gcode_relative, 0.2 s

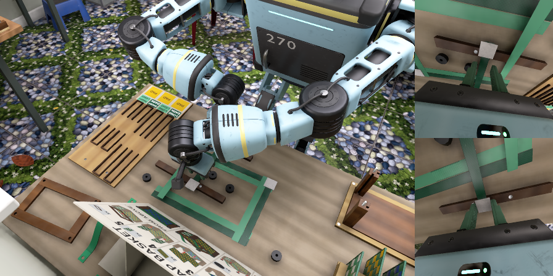R 356 -89 24, 0 0 -100, 0 -100 0, 31. L 510 -90 36, -23 1 -97, 0 -100 -1, 30. Base. Camera 881 183 758, -53 -34 -78, -54 84 0

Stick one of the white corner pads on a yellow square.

T1 G91 G1 X0.0 Y0.0 Z0.0 A0.0 B0.0 C0.0 S28.9
T2 G91 G1 X0.7 Y0.8 Z-9.2 A0.0 B-0.5 C0.0 S30.5
